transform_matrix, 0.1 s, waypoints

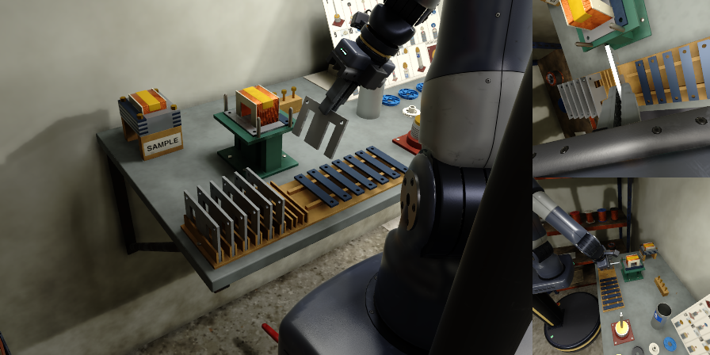R 423 -128 175, 32 38 -87, 1 -92 -40, 5. Base. Camera -153 405 566, 67 -47 -58, -56 -83 1
matrix: 0.949 0.008 0.316 0.423 -0.120 -0.916 0.383 -0.128 0.292 -0.402 -0.868 0.175; gripper: 0.005
base: 0.000 0.000 0.000

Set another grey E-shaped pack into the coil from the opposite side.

matrix: 0.950 0.008 0.313 0.443 -0.181 -0.803 0.568 -0.177 0.256 -0.596 -0.762 0.185; gripper: 0.000
